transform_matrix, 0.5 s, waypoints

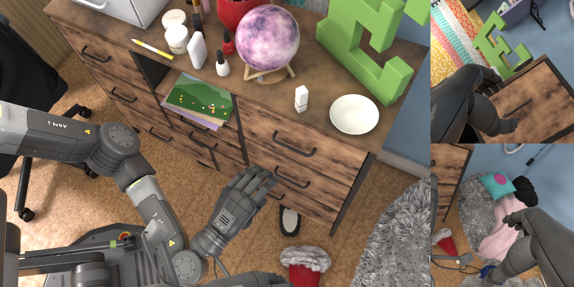R 487 -144 284, 0 0 -100, 100 0 0, 96, tips 15 -12 123, 21 106 124, 4 106 125, -13 107 122, -28 104 102. L 571 54 165, 71 49 -50, -42 -28 -86, 58, tips 15 -10 124, 21 -83 125, 4 -83 125, -13 -83 121, -28 -85 109. Camera 527 -201 911, -4 47 -88, 96 -22 -16
right matrix: 0.000 1.000 -0.003 0.487 1.000 0.000 0.001 -0.144 0.001 -0.003 -1.000 0.284; gripper: 0.096; thumb: 0.015 -0.012 0.123; index: 0.021 0.106 0.124; middle: 0.004 0.106 0.125; ring: -0.013 0.107 0.122; little: -0.028 0.104 0.102
left matrix: 0.568 -0.418 0.709 0.571 -0.823 -0.280 0.494 0.054 -0.008 -0.864 -0.503 0.165; gripper: 0.058; thumb: 0.015 -0.010 0.124; index: 0.021 -0.083 0.125; middle: 0.004 -0.083 0.125; ring: -0.013 -0.083 0.121; little: -0.028 -0.085 0.109

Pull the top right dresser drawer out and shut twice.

right matrix: 0.000 1.000 -0.001 0.487 1.000 0.000 0.000 -0.144 0.000 -0.001 -1.000 0.284
left matrix: 0.568 -0.419 0.709 0.570 -0.823 -0.280 0.494 0.053 -0.008 -0.864 -0.504 0.165; gripper: 0.057; ring: -0.013 -0.084 0.121
